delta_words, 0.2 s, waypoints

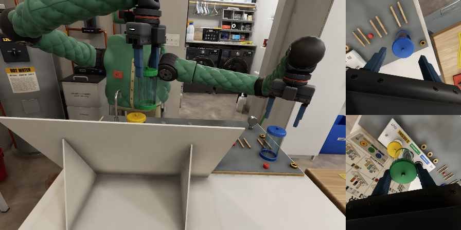R -66 113 521, 0 100 1, 52 -1 85, 56. L 374 246 538, 0 100 0, 78 0 -62, 74. Base. Camera 1314, 3 43 90, 100 -6 0

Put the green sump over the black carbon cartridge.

R right 39 down 14 near 7 tipnear 1 ccw 3 close 10 L right 1 B500500500
